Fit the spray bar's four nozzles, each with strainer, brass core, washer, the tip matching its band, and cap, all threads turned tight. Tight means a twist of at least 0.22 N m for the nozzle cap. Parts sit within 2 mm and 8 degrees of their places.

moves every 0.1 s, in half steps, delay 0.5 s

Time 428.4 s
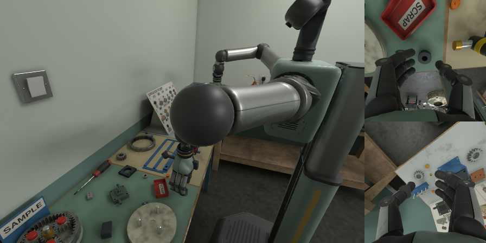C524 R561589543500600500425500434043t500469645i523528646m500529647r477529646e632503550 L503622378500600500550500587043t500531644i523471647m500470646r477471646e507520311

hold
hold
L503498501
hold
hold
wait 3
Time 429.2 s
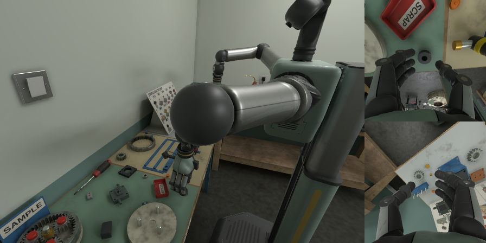C524 R561589543500600500425500434043t500469645i523528646m500529647r477529646e632503550 L503622378500600500550500587043t500531644i523471647m500470646r477471646e507520311

hold
L499500498
L499504498
L499508498e498514501
L497510499e497518503
L499508498
L500508500
L502508499
L502508499
L502508499
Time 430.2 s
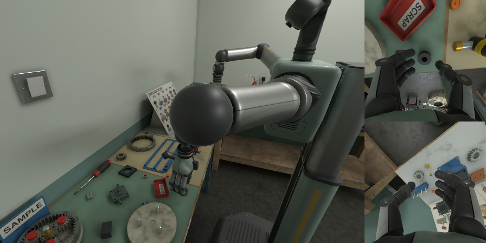C524 R561589543500600500425500434043t500469645i523528646m500529647r477529646e632503550 L503623378500600500550500587043t500531644i523471647m500470646r477471646e507521311

L502508499
L502506499
L502504499
L502502499
L502502499
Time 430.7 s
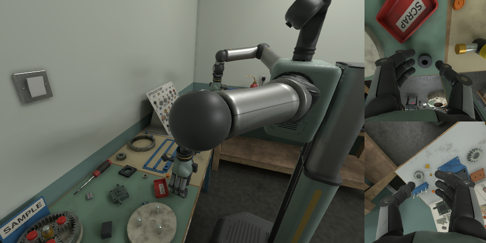C524 R561589543500600500425500434043t500469645i523528646m500529647r477529646e632503550 L503626378500600500550500587043t500531644i523471647m500470646r477471646e507523311

L502502499
L502502499
L502502499
L502504499
L502498499
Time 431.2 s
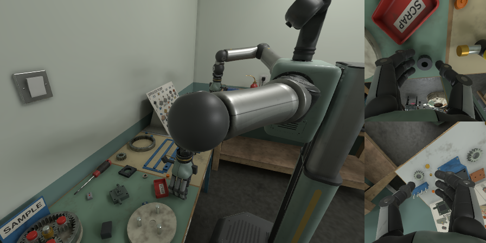C524 R561589543500600500425500434043t500469645i523528646m500529647r477529646e632503550 L503628378500600500550500586043t500531644i523471647m500470646r477471646e506523312

hold
hold
hold
hold
hold
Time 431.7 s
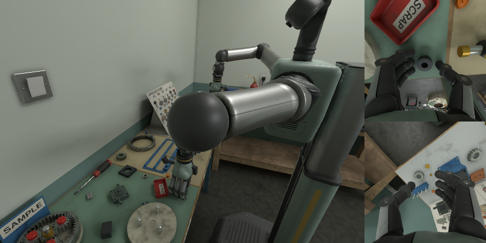C524 R561589543500600500425500434043t500469645i523528646m500529647r477529646e632503550 L503628378500600500550500587043t500531644i523471646m500470646r477471646e506524312

Lt500499500i500502500m500501500r500502500
Lt500495500i500505500m500505500r500505500
Lt500492500i500509500m500508500r500508500
Lt500491500i500505500m500510500r500504500
Lt500496500i500505500m500504500r500504500
Lt500501500i500500501m500499500r500499500
Lt500498500i500501500m500501500r500501500
Lt500494498i500502499m500503499r500503499
Lt500492498i500503499m500505499r500504499
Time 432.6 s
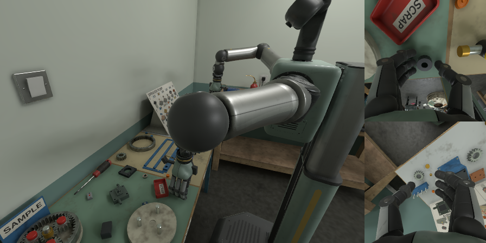C524 R561589543500600500425500434043t500469645i523528646m500529647r477529646e632503550 L503628378500600500550500587037t500528644i523474646m500474646r477474646e506524312

Li500503499
Lt500493498i500503499m500507498r500503499
hold
Lt500496499r500501500
Lt500499500i500500501m500506499r500499501
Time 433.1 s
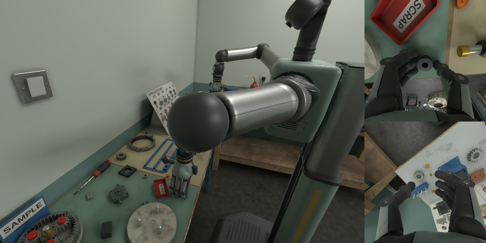C524 R561589543500600500425500434043t500469645i523528646m500529647r477529646e632503550 L503628378500600500550500587030t500524644i523479646m500476647r477478646e506524312

Li500499501
L502496499t500499500m500505499
L502486499500494500500
L502474499500480500500
L502466499500448500500
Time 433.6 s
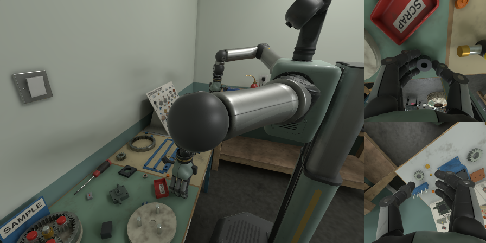C524 R561589543500600500425500434043t500469645i523528646m500529647r477529646e632503550 L503628378500600500550500587029t500522644i523482645m500475647r477481645e506524312

L502460504500418500500
L500458506498404501500t500497499m500505499
L500460511498402501500t500496499i500501500m500506499r500501500e494480511
L502462514498404501500t500495499e491478515
L501462519501400502500t500494499r500502500e493482514
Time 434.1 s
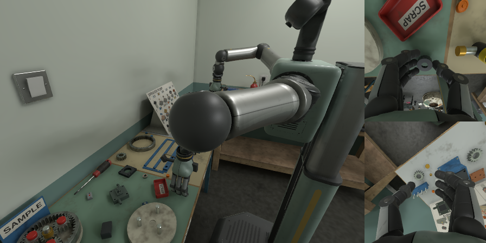C524 R561589543500600500425500434043t500469645i523528646m500529647r477529646e632503550 L503624378500600500540500592030t500524645i523481646m500476647r477480646e507523311

L502464521501400502500t500493498i500502499m500507498e491484519
L504468524500402500500m500508498r500502499e485484528
L501470530500402500500e483478531
L502476532500404500500t500493499i500502500m500510498r500502500e483470537
L503478533500402500500t500493498r500501500e484464539
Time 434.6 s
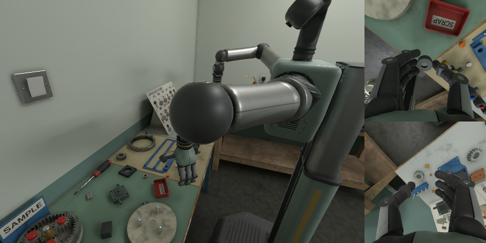C524 R561589543500600500425500434043t500469645i523528646m500529647r477529646e632503550 L503614381500600500453500588030t500523645i523482646m500476647r477481646e507519312

L503480533500402500500
L502482536500400500500
L503486538500400500500
L503488540500400500500e485472547
L503492538500402500500m500511497r500501500e488466548
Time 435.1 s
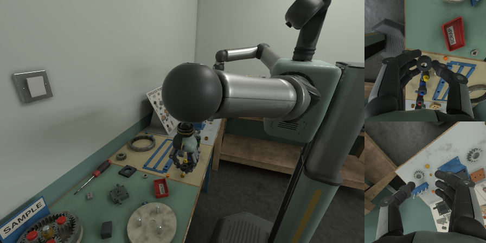C524 R561589543500600500425500434043t500469645i523528646m500529647r477529646e632503550 L503606389500600500401500516029t500522645i523484645m500475647r477483645e503513318

L502500536501402502500e487482547
L504512531501406502500e485502541
L501518519500422500500e487512527
L501518508500442500500e491514515
L503510501502470499500e497508503
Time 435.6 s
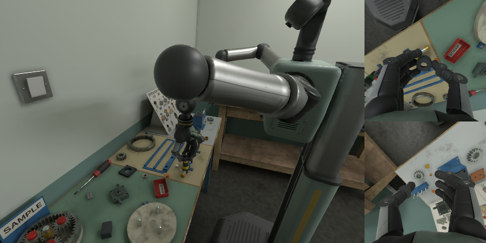C524 R561589543500600500425500434043t500469645i523528646m500529647r477529646e632503550 L503602399500600500429500430029t500521644i523485645m500475648r477484645e499507329

Lt500496499
L501500497501498502500t500498500i500498501m500509498r500498501
Lt500499500m500508498
hold
hold
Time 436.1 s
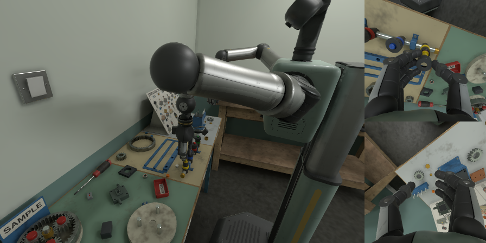C524 R561589543500600500425500434043t500469645i523528646m500529647r477529646e632503550 L504606406500600500491500400029t500521644i523485645m500475648r477484645e496507338

hold
hold
hold
L504498498
L508498499
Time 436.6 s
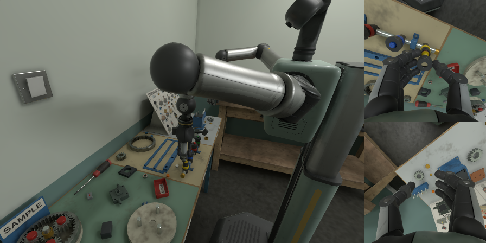C524 R561589543500600500425500434043t500469645i523528646m500529647r477529646e632503550 L504606405500600500493500400029t500523645i523483646m500476647r477482646e496507338

L512500497
L512504497499500498500
L512506497
L508508499
L504508498
L501510497
L501510497
